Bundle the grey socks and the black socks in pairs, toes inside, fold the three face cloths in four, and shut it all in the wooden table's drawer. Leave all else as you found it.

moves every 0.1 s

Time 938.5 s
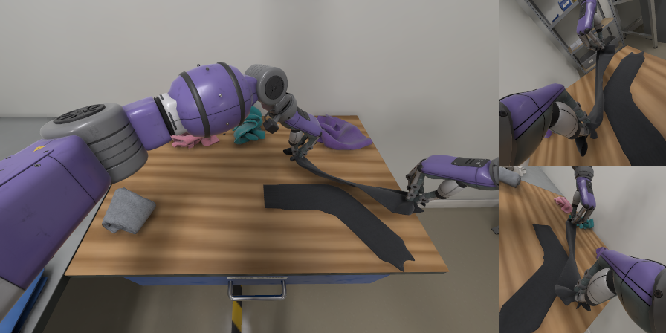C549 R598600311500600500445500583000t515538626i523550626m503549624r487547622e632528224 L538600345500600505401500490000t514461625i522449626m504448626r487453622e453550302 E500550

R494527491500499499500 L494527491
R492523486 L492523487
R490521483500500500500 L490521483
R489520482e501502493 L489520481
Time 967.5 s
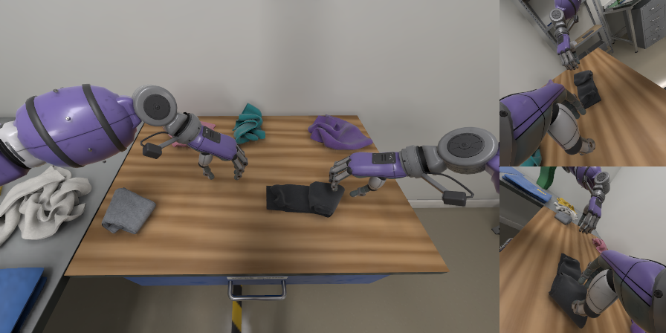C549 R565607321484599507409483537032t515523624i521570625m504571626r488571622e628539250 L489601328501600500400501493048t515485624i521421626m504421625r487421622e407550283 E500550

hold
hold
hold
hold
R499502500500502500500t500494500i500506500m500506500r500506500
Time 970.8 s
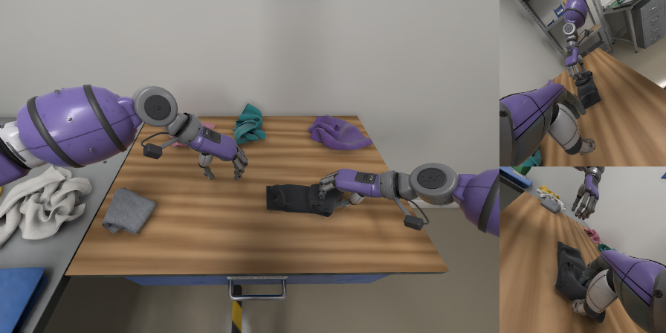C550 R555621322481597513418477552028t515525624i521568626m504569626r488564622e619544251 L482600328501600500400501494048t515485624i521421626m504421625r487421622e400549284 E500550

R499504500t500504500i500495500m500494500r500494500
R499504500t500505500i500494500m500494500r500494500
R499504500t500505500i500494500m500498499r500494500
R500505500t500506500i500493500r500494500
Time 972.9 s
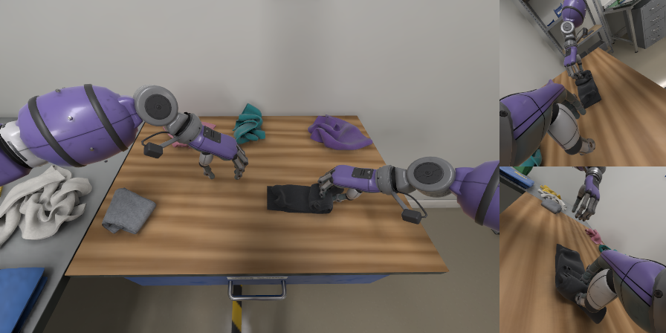C549 R560620324483598510416480550008t515537623i521560626m504560624r487557622e625544254 L489601328500600500400500493048t515485624i521421626m504421625r487421622e407550283 E500550

R500479500497497494500 L504500502500498500500
R500476500496496494500t504524490m500494498 L506500502500498500500
R502475499496495493500 L508500501500498500500
R505476496497494493500 L512500499
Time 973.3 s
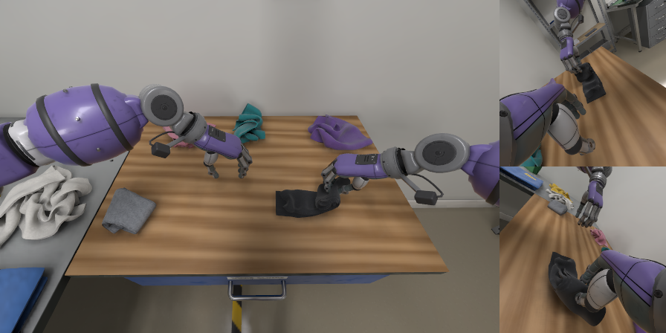C549 R561610323492600504411491545007t515537623i521560625m504560624r487557622e626540255 L492601329500600500401500490048t515485624i521422626m504421625r487421622e409550284 E500550

R509476493497493493500i499482493r501497500 L516500498
R514479488496493493500m501494498 L519500498
R516484486496493494500 L520500499
R517490486497494495500t503525489 L519500499
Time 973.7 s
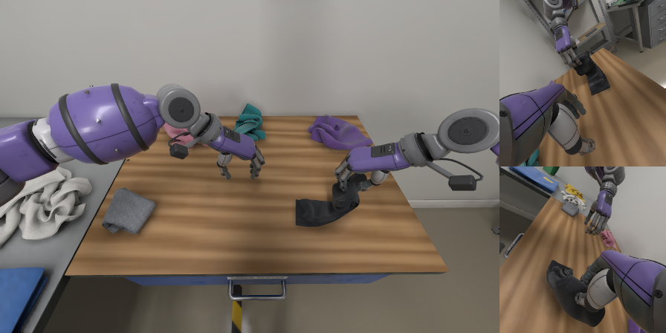C550 R561600317502600499407502537007t515537623i520559625m505559624r487556623e620535250 L494599328500600500400500491048t515485624i521421626m504421625r487421622e406550289 E500550

R518495484498495495500i500482493 L518500498
R519498483499496496500 L516500498
R519499483499497497500 L514500498
R520499482499497497500 L514500498
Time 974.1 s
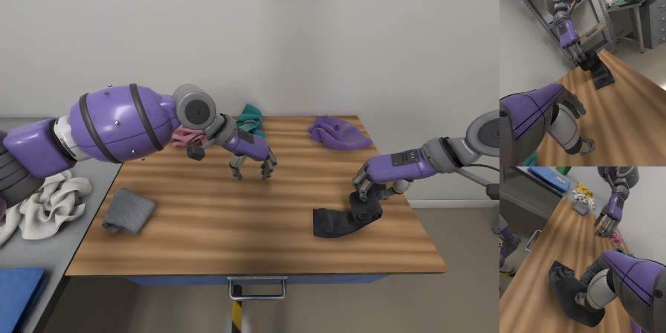C550 R569599309507600498405507532007t515537623i520559625m505559624r488556623e622533243 L501599327500600500400500491048t515485624i521421626m504421625r487421622e411550292 E500550

R521500482498497497500m500494498r500497499 L513500498
R522500483498497498500 L513500498
R523500484499497498500 L513501498
R523500486499497497500 L514501497
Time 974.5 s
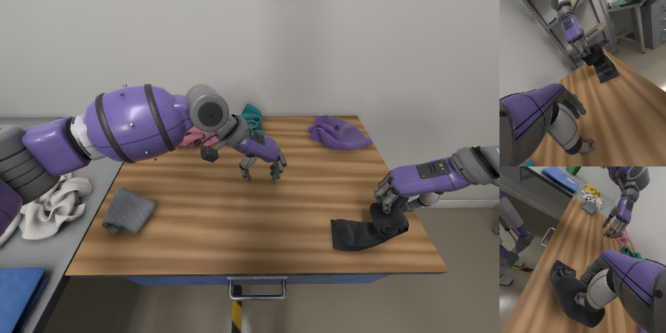C549 R586600303511599497404511526007t516537623i520559625m504558624r487555622e631533236 L513601327500600500401500490048t515485624i521421626m504421625r487421622e422552293 E500550

R523500489499498497500 L515500496e510497507
R524500492499498497500i499482493 L516500496
R525501494499498498500 L517500496
R526501495499498498500 L518500496
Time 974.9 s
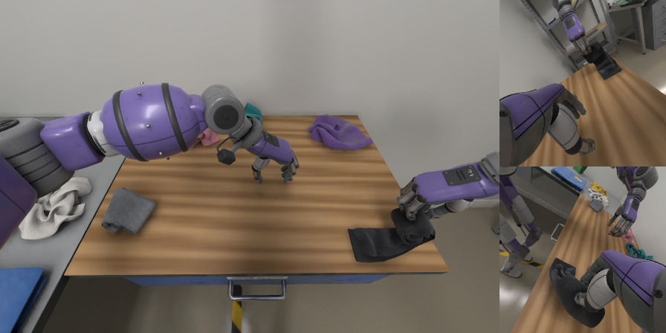C549 R597600299514599497404515523007t515536623i519559625m504558624r487555622e632531231 L520600325500600500401500490048t515485624i521421626m504421625r487421622e427552295 E500550

R525502496t503526489 L518500495
R524502496500499498500 L517500495
R519502497i501481493 L514500496
R515502498499499499500 L511500496
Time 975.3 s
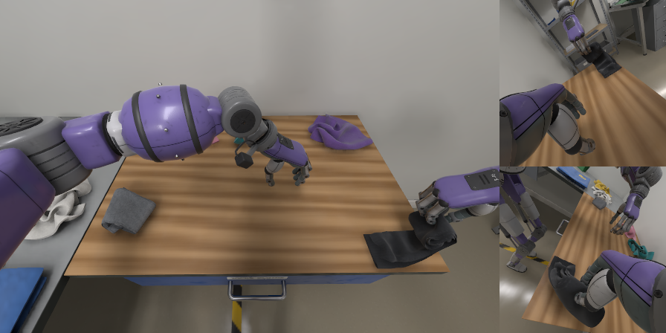C549 R606601298516599497404516521007t516536624i519559626m504558624r487555622e632531228 L527600323500600500401500490048t515485624i521421626m504421625r487421622e432552297 E500550

R510501499499499499500m500494498 L507500497
Rt503527488r500497499 L503500499
R501500500
Rm500494497
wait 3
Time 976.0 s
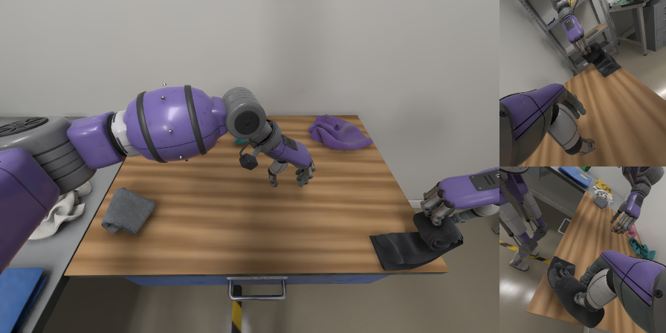C549 R608601298517598496404517521007t516536624i520559626m504558624r487554622e632531228 L528600322500600500401500490048t515485624i521421626m504421625r487421622e434552298 E500550

hold
R501502499500499498500
R502505497499499496500
R502507495499498494500
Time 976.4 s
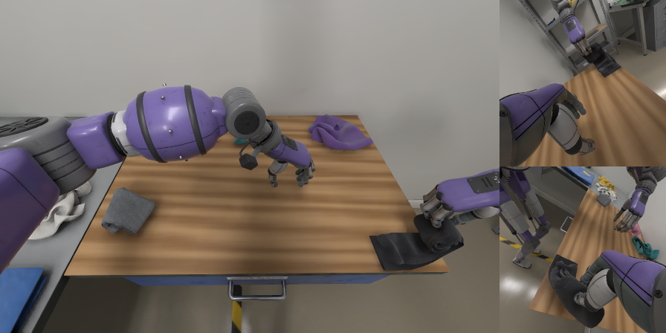C549 R609602297521598496404521519007t516536624i520558626m504557624r487554622e632531228 L528600322500600500401500490048t515485624i521421626m504421625r487421622e434552298 E500550

R502508494499498492500
R500509494498497491500
R499510493498497491500
R496511492499497492500
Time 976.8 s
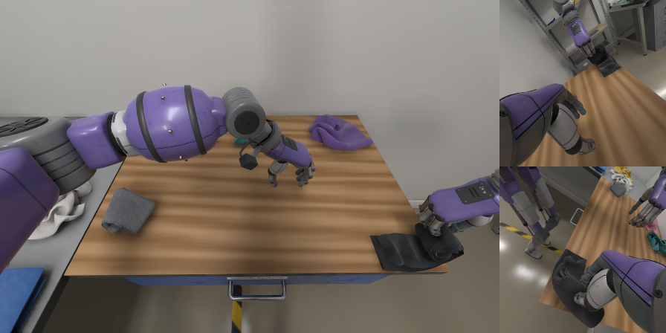C549 R609606294534594495407534515007t516536624i520558626m504557624r487554622e632531229 L528600322500600500401500490048t515485624i521422626m504421625r487421622e434552298 E500550

R494511492499497492500
R492510493499497493500
R490509494499497493500
R489506495499497495500
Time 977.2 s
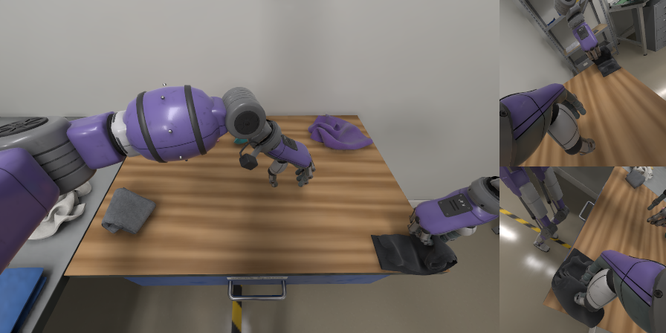C549 R606610291544590495411544510006t516536624i520558626m504557624r487554622e632532230 L528600322500600500401500490048t515485624i521421626m504421625r487421622e434552298 E500550

R488503496500497498500
R487502497500498499500
R486502498500498499500
R485503499500498498500
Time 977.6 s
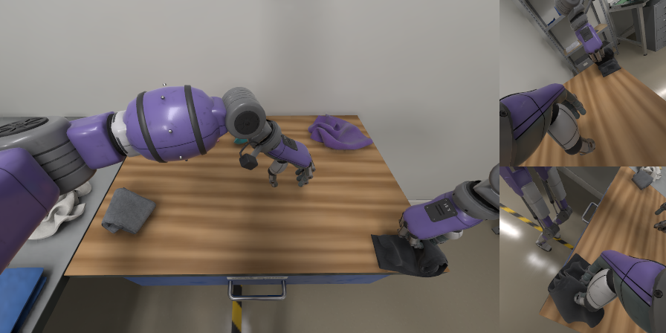C549 R600611290546589497411546507006t516536624i520558626m504557624r487554622e632532232 L528600322500600500401500490048t515485624i521422626m504421625r487421622e434552298 E500550

R485503499499498499500
R486503499499498499500
R487504499500498500500
R487505500
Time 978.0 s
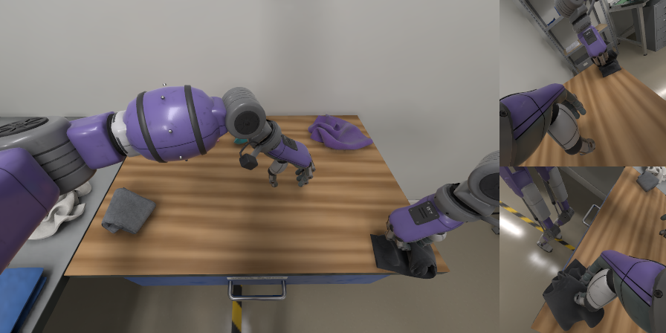C549 R594613289547588498412547504006t516536624i520558626m504557624r487554622e631534235 L528600322500600500401500490048t515485624i521421626m504421625r487421622e434552298 E500550

R488506499500499500500
R489506499500498500500
R490505500500498500500
R492504500
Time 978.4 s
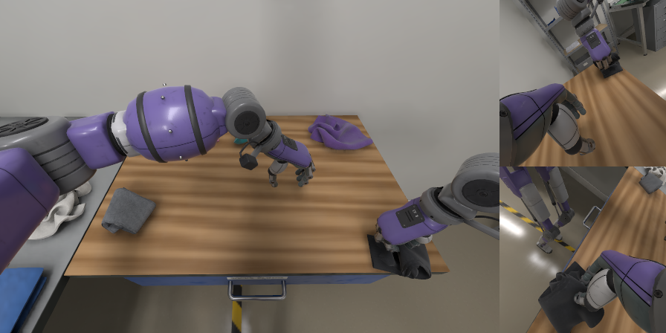C549 R589615289547588499412547502006t517536624i520558626m504557624r487554622e631535238 L528600322500600500401500490048t515485624i521421626m504421625r487421622e434552298 E500550

R494504500
hold
hold
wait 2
R498499501
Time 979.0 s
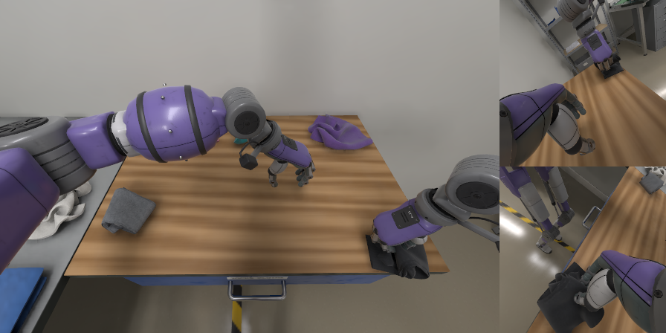C549 R588616289547588499412547502006t517536624i520558626m504557624r487554622e630536240 L528600322500600500401500490048t515485624i521421626m504421625r487421622e434552298 E500550

R496499501
R494498502500500501500
R493498503500499502500
R493499503500499502500
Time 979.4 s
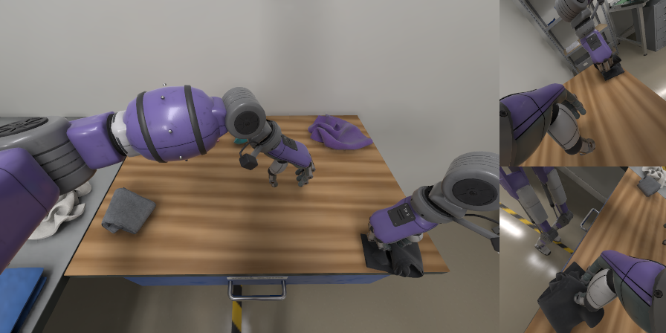C549 R586615290545589499411545501006t517536624i520558626m504557624r487554622e630536241 L528600322500600500401500490048t515485624i521421626m504421625r487421622e434552298 E500550

R493500504500500502500
R494501505500501502500
R495502506500500502500
R496504506500500502500
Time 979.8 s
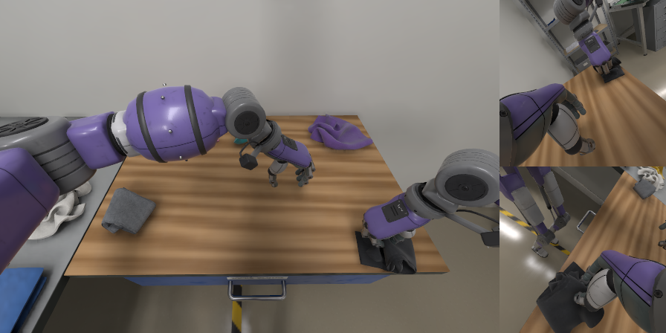C549 R583616293542591499409542502006t517536624i520558626m504557624r487554622e630537243 L528600322500600500401500490048t515485624i521421626m504421625r487421622e434552298 E500550

R497505506500500502500
R499504504
R500503503501500501500
R499502502
